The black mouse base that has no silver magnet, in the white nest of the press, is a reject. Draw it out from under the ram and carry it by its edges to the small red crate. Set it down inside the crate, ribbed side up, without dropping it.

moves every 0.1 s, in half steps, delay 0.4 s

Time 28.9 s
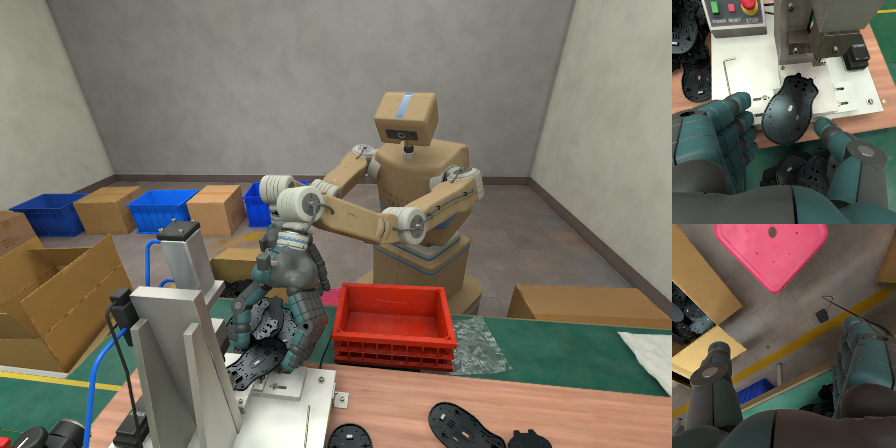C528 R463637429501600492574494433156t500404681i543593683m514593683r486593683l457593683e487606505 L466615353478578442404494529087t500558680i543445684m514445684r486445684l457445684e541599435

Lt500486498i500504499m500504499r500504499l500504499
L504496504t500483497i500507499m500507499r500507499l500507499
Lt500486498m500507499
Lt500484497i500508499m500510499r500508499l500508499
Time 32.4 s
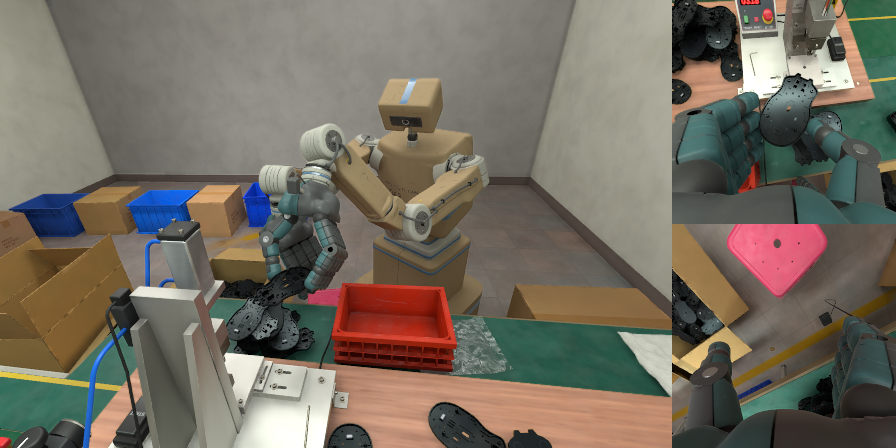C528 R463631430501600498573498432156t500404681i543593684m514593684r486593684l457593684e491588506 L478592375478579442404494528065t500546680i543455683m514455683r486455683l457455683e545598437

L513498495500504500500
L527496487500504500500
L543496478500506500500
L556496469500512500500
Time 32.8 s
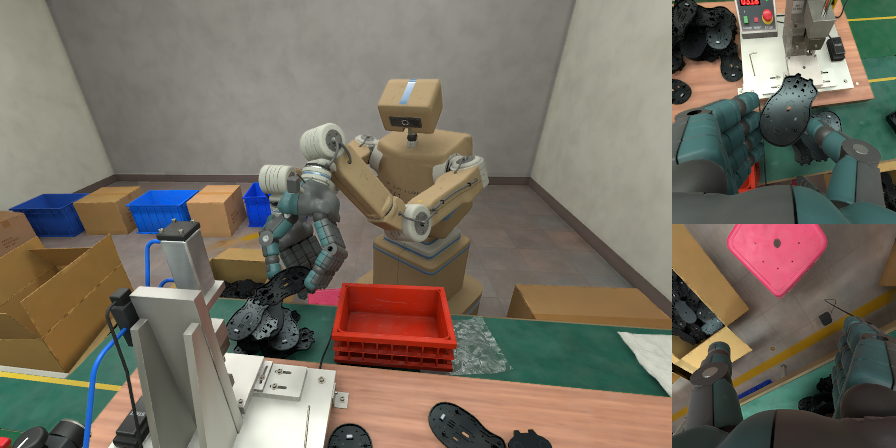C528 R463630430500600498573498432156t500404681i543593684m514593684r486593684l457593684e491589506 L478591375478579442404494528065t500546680i543455683m514455683r486455683l457455683e545598437

L570496460500514500500
L573494459500514500500
L565494465500512500500
L547494474500510500500
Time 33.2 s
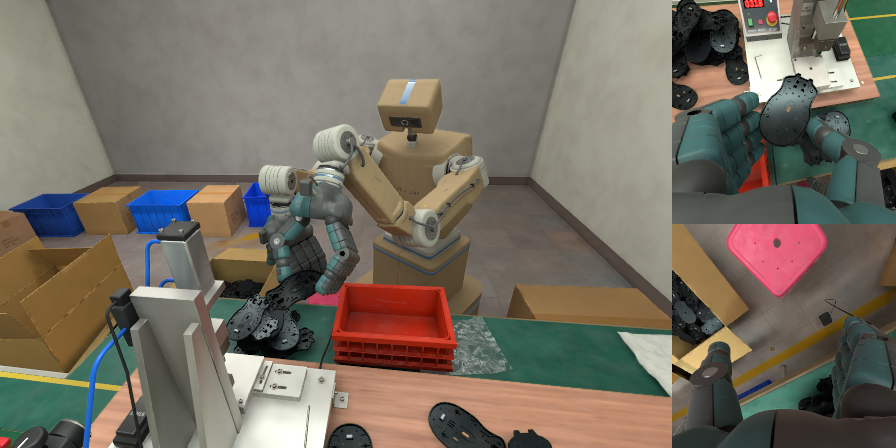C528 R463630430500600498573498432156t500404681i543593684m514593684r486593684l457593684e491589506 L485591371475578443406494533065t500546680i543455683m514455683r486455683l457455683e550600433

L532496484502506499500
R503498510 L521496492
L510496497500500500500
hold
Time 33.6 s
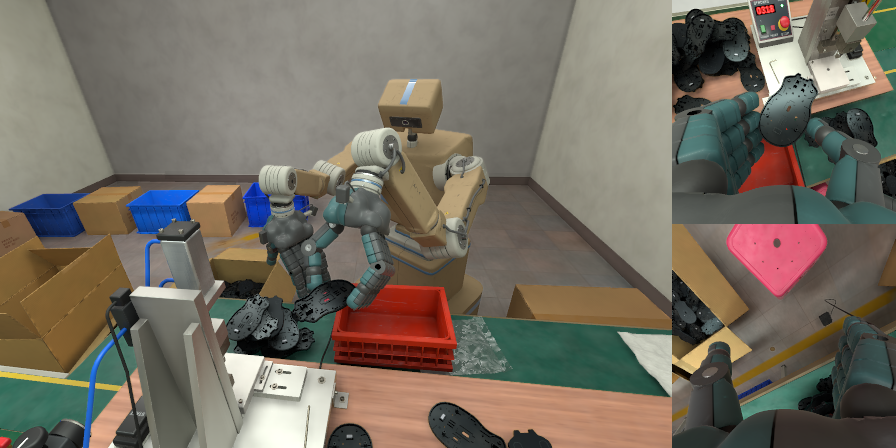C528 R463630430500600498573498432156t500404681i543593684m514593684r486593684l457593684e491589506 L500591362469578446410494542065t500546680i543455683m514455683r486455683l457455683e565602422

hold
hold
hold
hold
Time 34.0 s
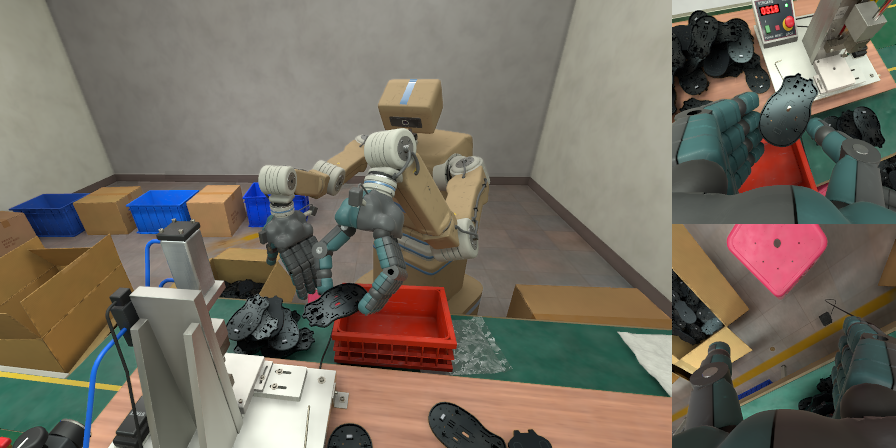C528 R463630430500600498573498432156t500404681i543593684m514593684r486593684l457593684e491589507 L503591360468579447411494544065t500546680i543455683m514455683r486455683l457455683e570602419

L498494505
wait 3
R504494509 L501494502
R504486509e506466499 L502484504e496492504
R504476512e512446501 L503472505e497480508
